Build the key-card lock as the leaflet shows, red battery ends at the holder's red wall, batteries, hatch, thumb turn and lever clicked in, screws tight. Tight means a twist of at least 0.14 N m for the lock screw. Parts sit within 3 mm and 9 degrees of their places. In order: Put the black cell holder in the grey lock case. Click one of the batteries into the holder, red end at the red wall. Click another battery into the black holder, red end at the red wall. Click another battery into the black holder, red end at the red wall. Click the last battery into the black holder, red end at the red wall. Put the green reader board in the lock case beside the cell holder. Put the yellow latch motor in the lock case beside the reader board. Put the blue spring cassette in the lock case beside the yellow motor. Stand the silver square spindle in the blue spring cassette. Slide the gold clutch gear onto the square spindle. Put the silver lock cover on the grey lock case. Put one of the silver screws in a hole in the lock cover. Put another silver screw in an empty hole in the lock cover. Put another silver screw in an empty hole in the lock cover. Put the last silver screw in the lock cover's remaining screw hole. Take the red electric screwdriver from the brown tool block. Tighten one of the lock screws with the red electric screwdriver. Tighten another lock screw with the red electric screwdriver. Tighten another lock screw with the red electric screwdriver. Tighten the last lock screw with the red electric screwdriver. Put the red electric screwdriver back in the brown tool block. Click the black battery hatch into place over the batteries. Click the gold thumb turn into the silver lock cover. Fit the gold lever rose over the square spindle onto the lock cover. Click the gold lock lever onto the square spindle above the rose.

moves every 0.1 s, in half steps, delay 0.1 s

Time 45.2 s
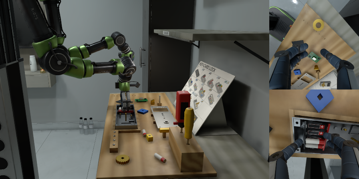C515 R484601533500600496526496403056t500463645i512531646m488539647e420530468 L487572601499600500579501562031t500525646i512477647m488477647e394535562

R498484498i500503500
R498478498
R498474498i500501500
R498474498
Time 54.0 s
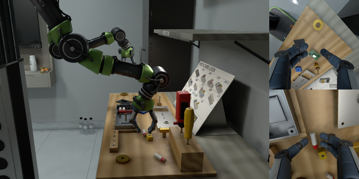C515 R508605470506600500600494497029t500476645i512522647m488522647e442517458 L487566601499600500579501562031t500525646i512477647m488477647e394528562

hold
hold
hold
hold
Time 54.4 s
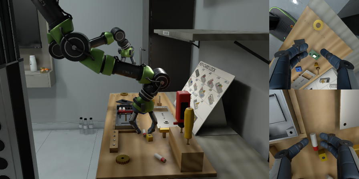C515 R508606470505600499600495497028t500477645i512522647m488522647e444516458 L487566601499600500579501562031t500525646i512477647m488477647e393528562

R498500500t500503501i500495500m500496500
Rt500504501i500494500m500495500
Rt500504500m500495500
Rt500506500i500494500m500495500
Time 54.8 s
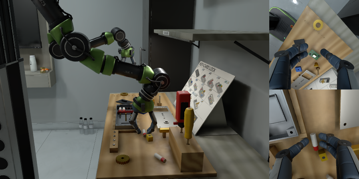C515 R508606470505600499600495497023t500478646i512519647m488519647e444516458 L487566601499600500579501562031t500525646i512477647m488477647e394528562

Rt500506500i500494500m500495500
Rt500506500i500494500m500495500
Rt500507499i500494500m500495500
Rt500507499i500494500m500495500
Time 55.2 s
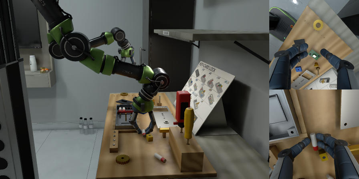C515 R507606471504600499600496497014t500482646i512512647m488514647e444516458 L487566601499600500579501562031t500525646i512477647m488477647e394528562

Rt500507499i500494500m500495500
Rt500504499i500497499m500498499
Rt500508497i500495497m500495498
Rt500512495i500492495m500492496
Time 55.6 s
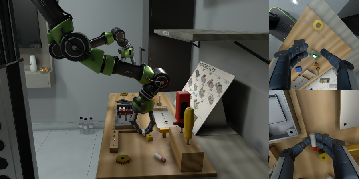C515 R508606471505600499600495497010t500484646i512510648m488512647e444516458 L487566601499600500579501562031t500525646i512477647m488477647e394528562

hold
Rt500512495i500490496m500491496
hold
hold
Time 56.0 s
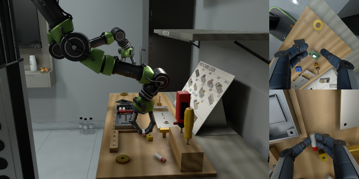C515 R508606471505600499600495497009t500485645i512510647m488511646e444516458 L487566601499600500579501562031t500525646i512477647m488477647e394528562

R498490498501500490500
R498476500502500480500
R494458501506500468500
R489442509507498461500
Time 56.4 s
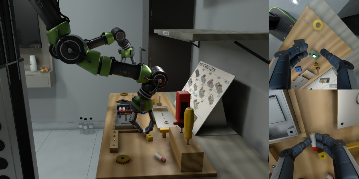C515 R508604471511599500599489497009t500485645i512510647m488511646e440518458 L487566601499600500579501562031t500525646i512477647m488477647e394528562

R481432538509498463500
R475430574508500469500
R471450609
R468474629503500494500
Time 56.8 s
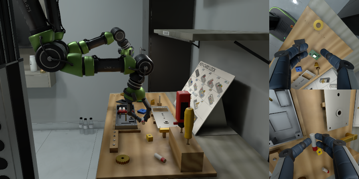C515 R506593478532595505595469496009t500485645i512510647m488511646e422525456 L487566601499600500579501562031t500525646i512477647m488477647e393528562

R467494639500500502500
R466498643498500504500
R462500642496500503500
R462498642496500502500
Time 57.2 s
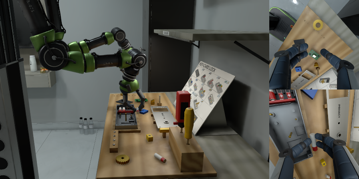C515 R500591502532595504595468496009t500485645i512510647m488511646e421525462 L487566601499600500579501562031t500525646i512477647m488477647e394528562

R461500636496500498500
R466502627497500494500
R471508607497500492500
R475514586
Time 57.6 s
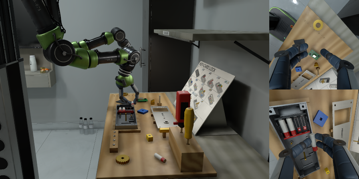C515 R494592528534594500594466497009t500485645i512510647m488511646e424522473 L487566601499600500579501562031t500525646i512477647m488477647e394528562

R484512552498500496500
hold
hold
hold
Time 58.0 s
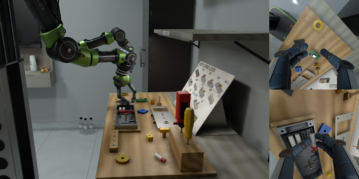C515 R492593535536593499593464497009t500485645i512510647m488511646e425520477 L487566602499600500579501562031t500525646i512477647m488477647e394528562

hold
hold
hold
hold
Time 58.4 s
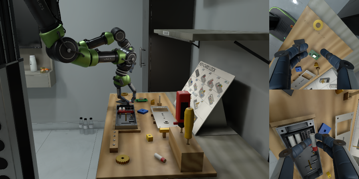C515 R492593535536593499593464497009t500485645i512510647m488511646e425520477 L487566601499600500579501562031t500525646i512477647m488477647e394528562

hold
R498502496 L498502498
R498514496e500518498 L498514498e500518500
R498530498e500532500 L498530498e500532500
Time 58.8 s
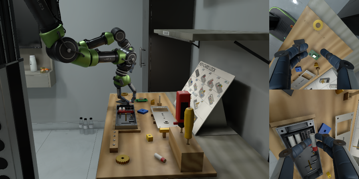C515 R492594535536593499593464497009t500485645i512510647m488511646e425520477 L487567601499600500579501562031t500525646i512477647m488477647e394528562

R498538498e500542500 L498536498e502542500
R498528500e500532500 L498528498e502532500
hold
hold
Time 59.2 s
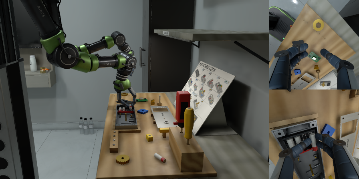C515 R492599535536593499593464497009t500485645i512510647m488511646e425526477 L487572601499600500579501562031t500525646i512477647m488477647e394534562

hold
hold
R498500496502498500500
R498502496502496500500
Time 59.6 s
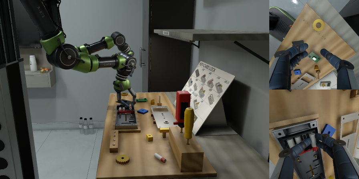C515 R492599535536593499593464497009t500485645i512510647m488511646e425527477 L487572601499600500579501562031t500525646i512477647m488477647e393535562

R498506496
R498508498
hold
hold
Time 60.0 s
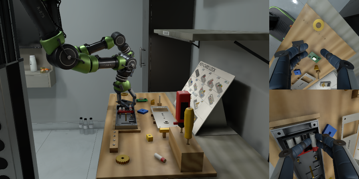C515 R492601534536593501593464499009t500485645i512510647m488511646e425527477 L487573601499600500579501562031t500525646i512477647m488477647e394535562

hold
Rt500508497i500491496m500493497
Rt500503499i500497499m500497499
Rt500499500i500501500m500501500
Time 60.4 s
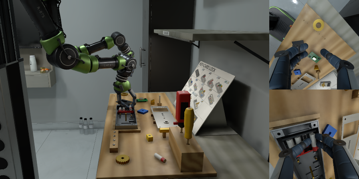C515 R492601534536593501593464499009t500485645i512510647m488512646e425527477 L487573601499600500579501562031t500525646i512477647m488477647e394535562

Rt500498500i500502500m500502500
Rt500497500i500504500m500503500
Rm500503500
hold
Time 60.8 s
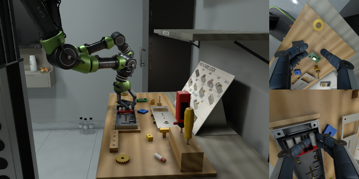C515 R492601535536593501593464499015t500482646i512512647m488514647e425527477 L487573601499600500579501562031t500525646i512477647m488477647e394535562

Rt500501500i500503500
R498498498
R498490498500504502500
R496480498502510504500i500503501
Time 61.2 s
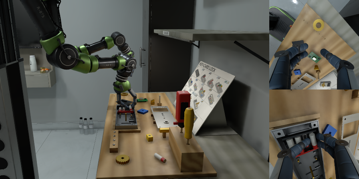C515 R492601534536593501593464499015t500482646i512514646m488515647e425527477 L487573601499600500579501562031t500525646i512477647m488477647e394535562

R494478497503526510500i500504501m500502500
R491484495504542519500i500503500
R491492495503552523500i500501500m500501500
R491498495503550523500
